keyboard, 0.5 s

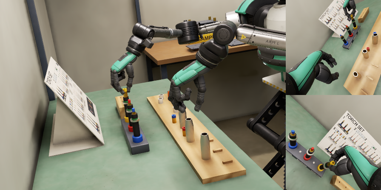R -114 380 1198, 1 100 0, -95 1 -32, 6, tips 14 37 125, 23 59 125, 6 56 124, -9 40 59, -21 40 53. L 84 339 854, 0 100 0, 95 0 -31, 23, tips 15 -27 124, 24 -66 126, 7 -65 126, -10 -40 66, -21 -39 59. Base. Camera 519, -4 32 95, 99 12 0

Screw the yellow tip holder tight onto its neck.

R> s1 i1 e54 x6 thumb 1 0 0 ring -1 2 -2 little 0 1 -2 L> x1
